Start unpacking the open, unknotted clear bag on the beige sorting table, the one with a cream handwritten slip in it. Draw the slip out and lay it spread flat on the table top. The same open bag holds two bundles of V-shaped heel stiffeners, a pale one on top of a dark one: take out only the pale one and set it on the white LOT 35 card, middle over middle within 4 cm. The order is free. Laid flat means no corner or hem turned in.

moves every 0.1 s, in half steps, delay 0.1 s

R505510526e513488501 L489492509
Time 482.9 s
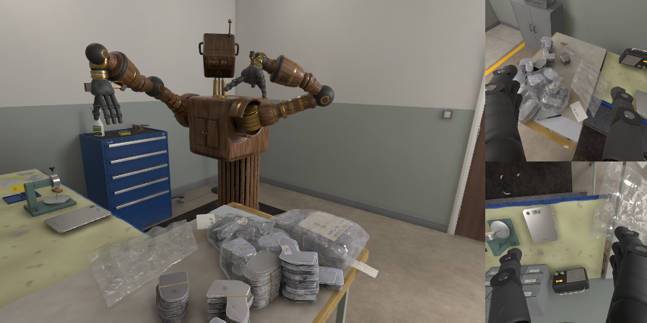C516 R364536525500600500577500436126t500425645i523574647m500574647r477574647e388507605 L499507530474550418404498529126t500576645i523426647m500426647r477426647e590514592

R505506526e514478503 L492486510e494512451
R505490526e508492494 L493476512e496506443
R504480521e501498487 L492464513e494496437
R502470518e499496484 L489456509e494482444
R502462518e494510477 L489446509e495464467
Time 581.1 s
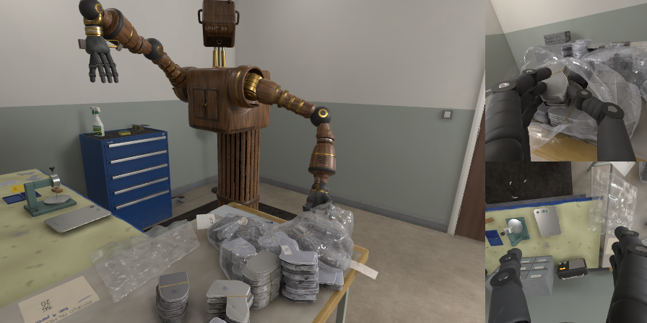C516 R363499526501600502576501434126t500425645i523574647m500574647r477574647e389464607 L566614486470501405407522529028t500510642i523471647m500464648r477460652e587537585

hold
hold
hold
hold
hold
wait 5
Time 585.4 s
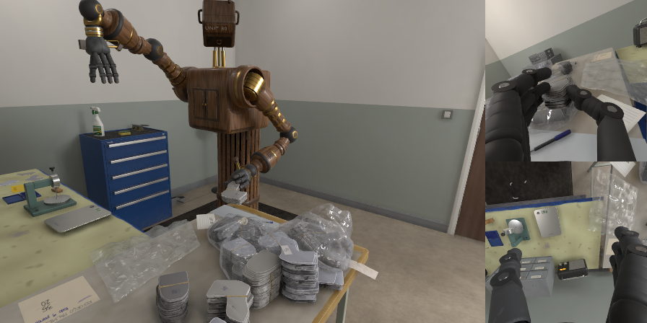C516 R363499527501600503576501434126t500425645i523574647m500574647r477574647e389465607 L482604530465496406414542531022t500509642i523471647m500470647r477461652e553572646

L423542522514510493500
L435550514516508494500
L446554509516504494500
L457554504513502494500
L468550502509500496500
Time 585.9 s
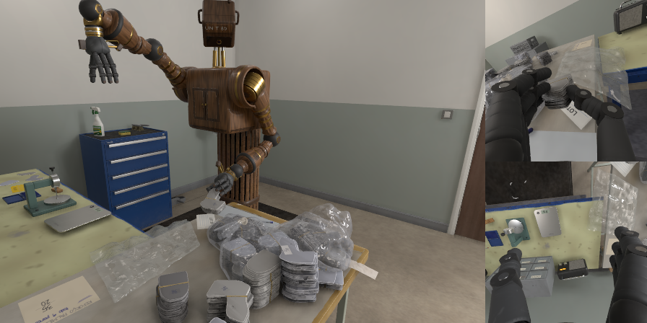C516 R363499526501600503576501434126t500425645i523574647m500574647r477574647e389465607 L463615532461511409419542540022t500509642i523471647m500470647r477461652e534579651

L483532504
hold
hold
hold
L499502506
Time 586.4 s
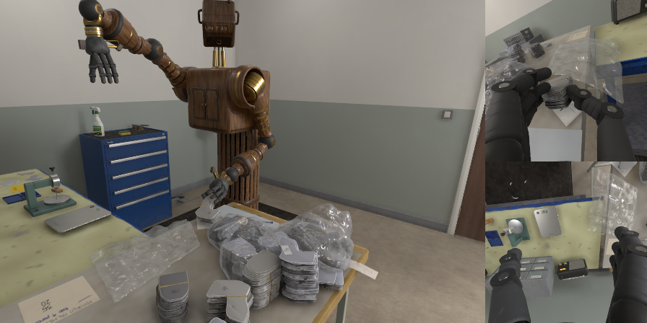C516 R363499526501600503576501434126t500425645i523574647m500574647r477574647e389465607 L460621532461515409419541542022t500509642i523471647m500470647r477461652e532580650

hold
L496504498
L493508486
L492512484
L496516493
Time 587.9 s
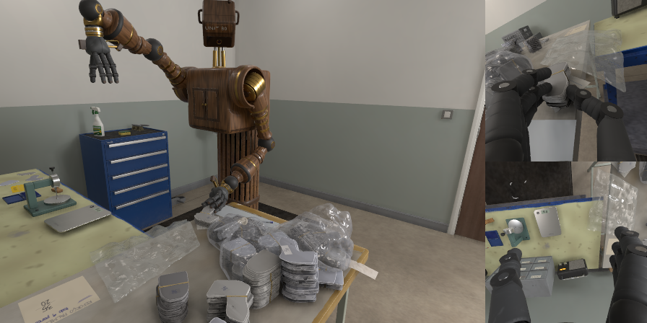C516 R363499526501600503576501434126t500425645i523574647m500574647r477574647e389465607 L460631531461515409419542541019t500509642i523471647m500472647r477461652e530583646

hold
hold
hold
hold
L501504504
hold
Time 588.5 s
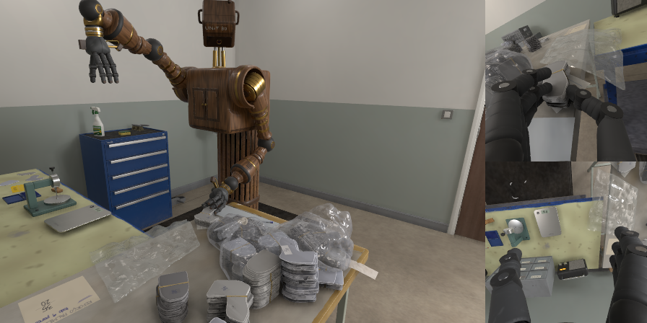C516 R363499527501600503576501434126t500425645i523574647m500574647r477574647e389465607 L460632531461515409419542541019t500509642i523471647m500472647r477461652e530583645

L499504506
hold
hold
hold
Lt500516500m500484501r500485499
Lt500513499m500482501r500481498
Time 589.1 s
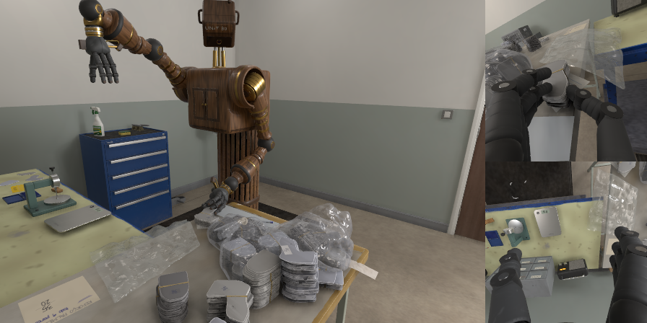C516 R363499527501600503576501434126t500425645i523574647m500574647r477574647e389465607 L460633531461515409419542541019t500509642i523471647m500472647r477460652e530583645

Lt500512498m500482501r500481498
Lt500517501m500485499r500491497
Lt500512503m500492499
Lt500509504m500497499r500499498
Lr500500498
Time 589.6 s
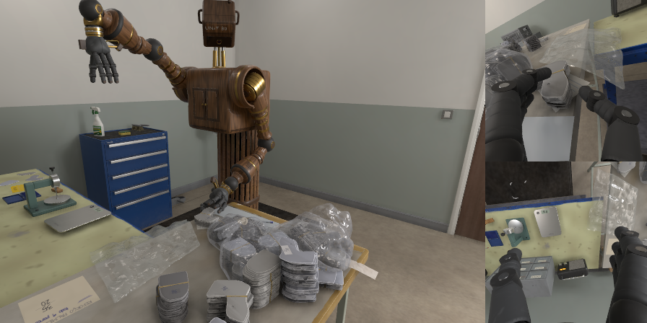C516 R363499526501600503576501434126t500425645i523574647m500574647r477574647e389465607 L460633531461515409419542542061t500529643i523471647m500450647r477443649e530583645

Lr500501498
Lr500503499
Lr500504499
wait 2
L504488514500504500500
L511476524500506500500
L514472529500506500500
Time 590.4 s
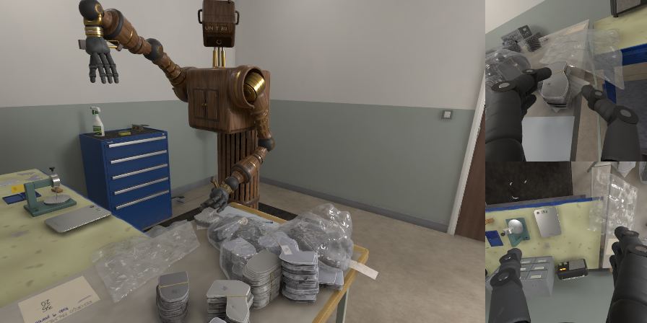C516 R363499526501600503576501434126t500425645i523574647m500574647r477574647e389465607 L461631532460515410420542543063t500531645i523471647m500451647r477447647e531582646

L512470528500506500500
L512470528500506500500
L511474527498506501500
L505486518
hold
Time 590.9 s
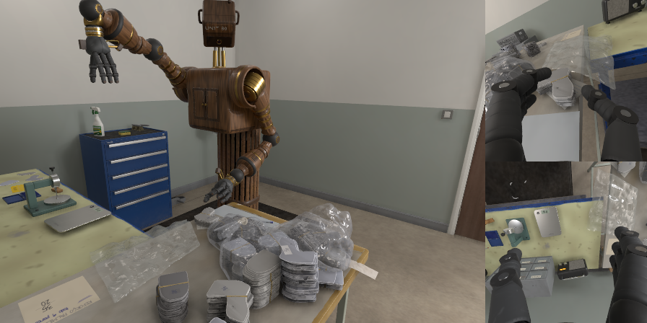C516 R363499527501600503576501434126t500425645i523574647m500574647r477574647e389465607 L464623538455515412422541547063t500531645i523471647m500451647r477447647e538576652

L499502506
hold
L504500507t500496501i500504500m500504500r500503500
L529492504499498498500t500489501i500511500m500512500r500511500
L559484499497496499500t500489500
L579486488498494501500t500494500i500505500m500512500r500511500
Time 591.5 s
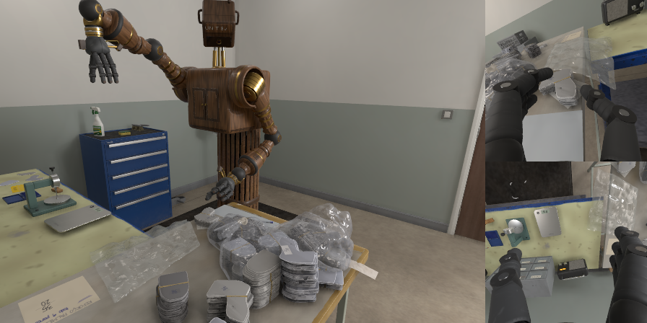C516 R363499527501600503576501434126t500425645i523574647m500574647r477574647e389465607 L467621538455515412422542547056t500528645i523475647m500455647r477451647e541575652

L587494478497490499500t500495500i500503500m500512500r500511500
L587500471496488498500t500497500i500502500m500512500r500512500
L583500466496486498500m500512500r500512500
L580498461498482497500m500513500r500513500
L578496455499482496500m500506500r500513500
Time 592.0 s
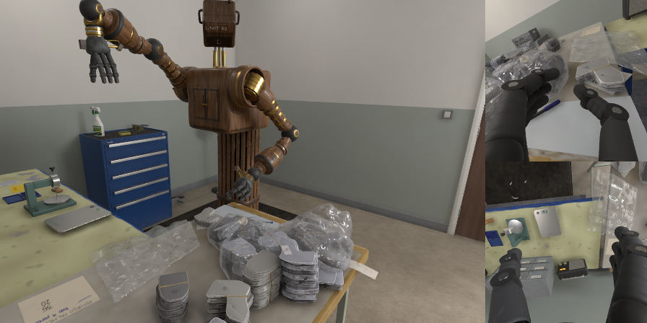C516 R364499526501600503576501434126t500425645i523574647m500574647r477574647e389465607 L490619531462513408419543539030t500520645i523482647m500473647r477468647e564567639

L576494452498482494500m500506500r500506500
L575492447497482495500r500506500
L575488447498480497500
L573484447499480496500
L571482448502480496500
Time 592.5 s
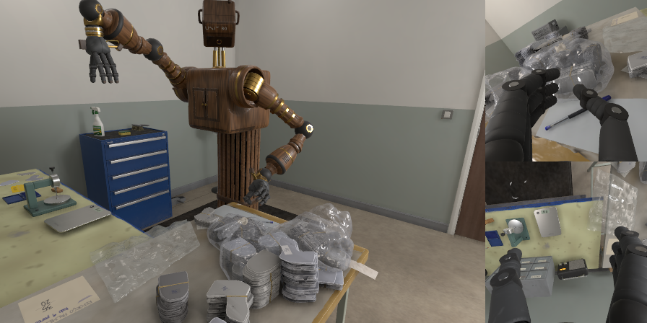C516 R364499526501600503576501434126t500425645i523574647m500574647r477574647e389465607 L514616515479514403415547525020t500519645i523482647m500482647r477481647e580555615

L571482448501480497500
L572482445499480496500
L573482444499480496500
L570486443499480496500
L565490442501480494500
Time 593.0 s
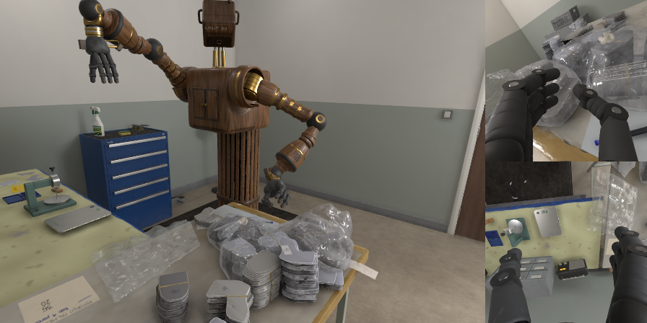C516 R363499526501600503576501434126t500425645i523574647m500574647r477574647e389465607 L534612500496515401414550511020t500519645i523482647m500482647r477482647e587541591

L557494445501480494500
L548500449501482494500
L536512457504484495500
L524520467505488497500
L513514484
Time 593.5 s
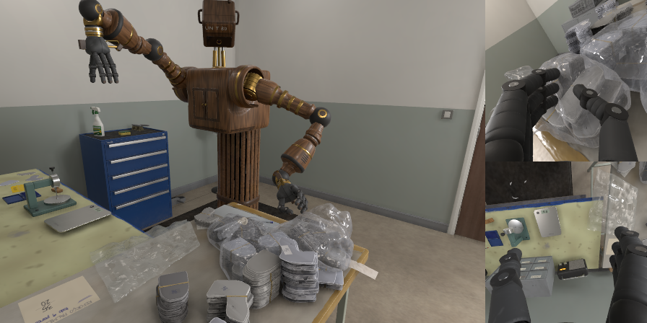C516 R363499526501600503576501434126t500425645i523574647m500574647r477574647e389465607 L546612486512518402416554500020t500519645i523482647m500482647r477482647e586539582

hold
L499498503
hold
hold
hold
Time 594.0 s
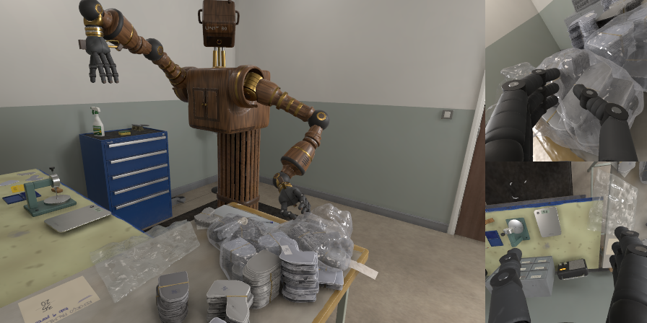C516 R363499527501600503576501434126t500425645i523574647m500574647r477574647e389465607 L548614483514519403416554498020t500519645i523482647m500482647r477482647e585541583

L501496504
L502494503
L501496502
L499498503
hold
hold
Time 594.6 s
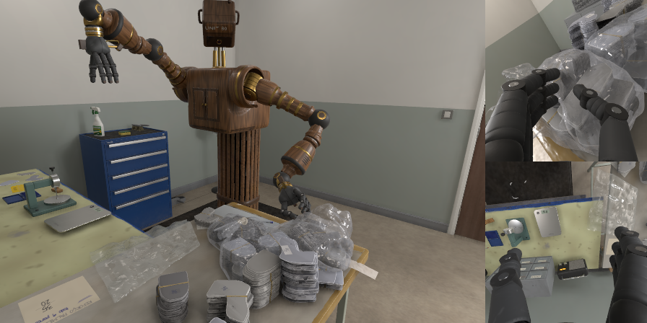C516 R363499527501600503576501434126t500425645i523574647m500574647r477574647e389465607 L548614483514519403416554498020t500519645i523482647m500482647r477482647e585540582

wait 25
L501500504
L499500510
L499500517
L500500522
L501500523
L501498523
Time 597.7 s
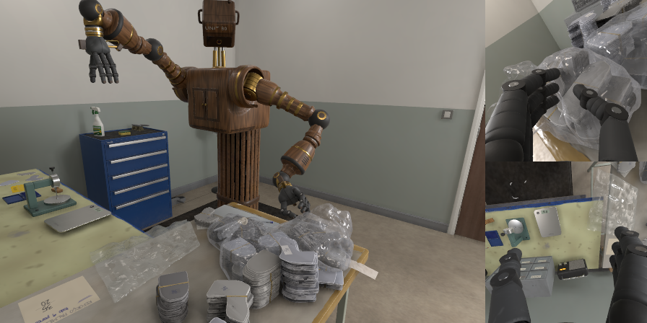C516 R363499527501600503576501434126t500425645i523574647m500574647r477574647e389465607 L548614486514519403416554498020t500519645i523482647m500482647r477482647e585540584

L501500523
L498500523
L499500524
L501500523
L501500523
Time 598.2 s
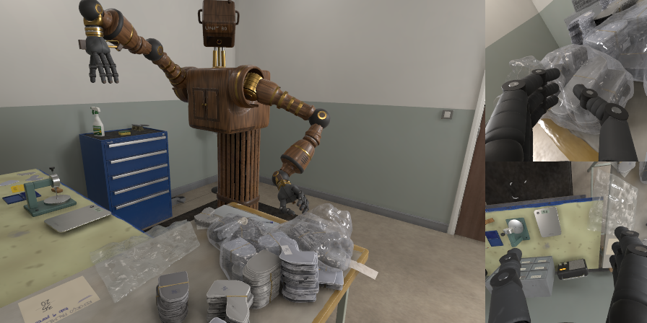C516 R363499526501600503576501434126t500425645i523574647m500574647r477574647e389465607 L548614491514519403416554498020t500519645i523482647m500482647r477482647e586540586

L500500522
L499500517
hold
hold
hold
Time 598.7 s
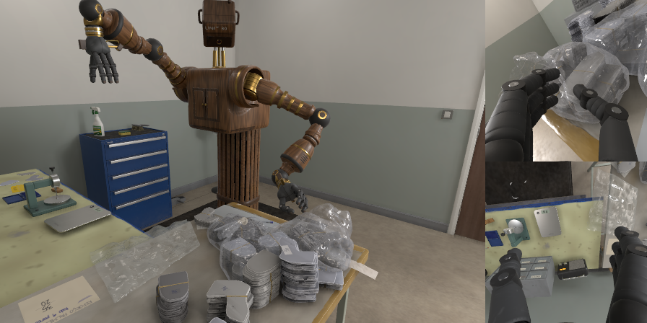C516 R363499527501600503576501434126t500425645i523574647m500574647r477574647e389465607 L548615496514519403416554498020t500519645i523482647m500482647r477482647e587539588

L499498481
L499498460
L498498453500498500500
L498500458
L498504472
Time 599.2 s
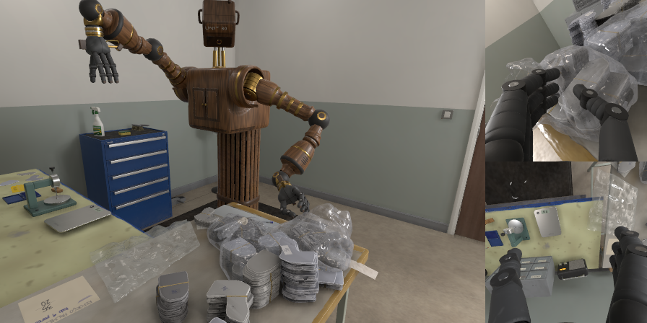C516 R363499526501600503576501434126t500425645i523574647m500574647r477574647e389465607 L548615486515519403416554498020t500519645i523482647m500482647r477482647e585542584

L499510488
L501512497
L499512498
L500508500
hold
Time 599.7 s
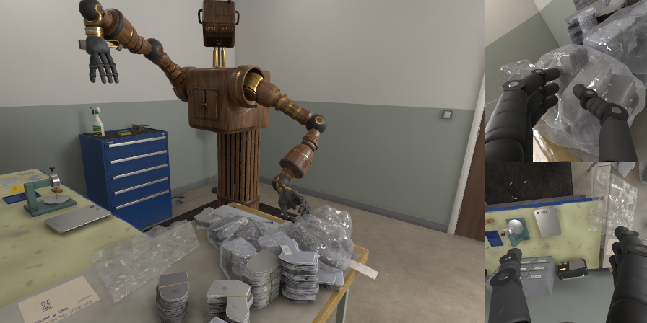C516 R363499527501600503576501434126t500425645i523574647m500574647r477574647e389465607 L548617483515519403416554497019t500519645i523482647m500482647r477482647e583547586

Lr500501499
L499500503
hold
hold
Lr500501500
hold
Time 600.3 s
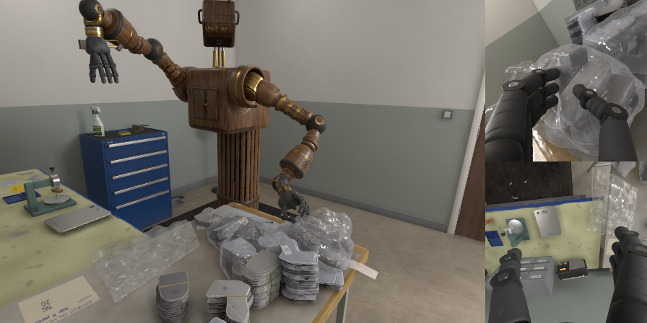C516 R363499527501600503576501434126t500425645i523574647m500574647r477574647e389465607 L548618483515519403416554498019t500519645i523482647m500482647r477482646e583547586

hold
L499502503r500500501
L501504504r500500501
L502504503t500501500r500501500
Lr500501500
Lr500501499
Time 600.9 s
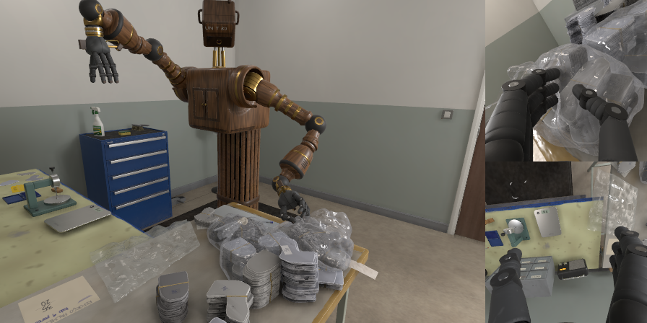C516 R363499527501600503576501434126t500425645i523574647m500574647r477574647e389465607 L548618483515519403416554498019t500518645i523482647m500482647r477482647e583547587

Lt500502500
L502504506t500503500
L502504513
L502502521
L502502525t500504501
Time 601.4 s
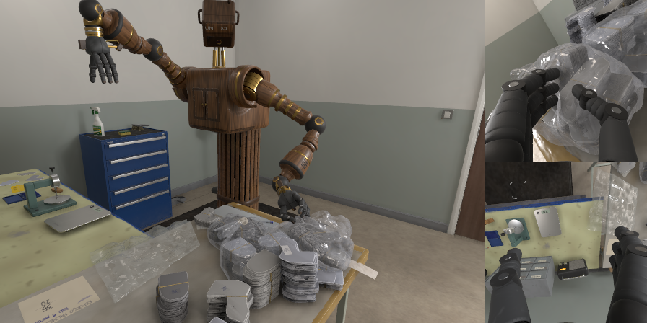C516 R363499527501600503576501434126t500425645i523574647m500574647r477574647e389465607 L548618484515519403416554497018t500518644i523482647m500482647r477482647e583547588

L502502525t500504501
L502502525
L502502525t500504501
L501502523t500504501
L499502524
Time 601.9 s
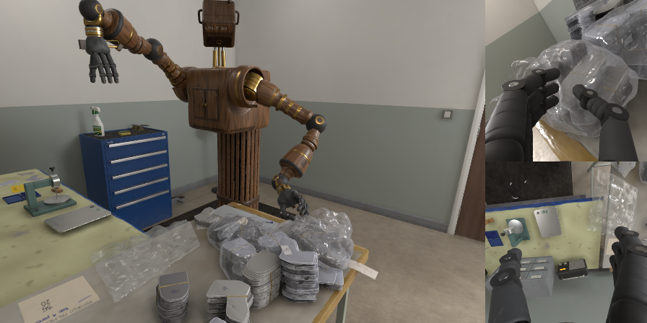C516 R363499527501600503576501434126t500425645i523574647m500574647r477574647e389465607 L548618490515519403416554497020t500519644i523482647m500482647r477483646e584546590

L499502524t500503501
L500500522t500501501
L501500519t500498500
hold
L499500506
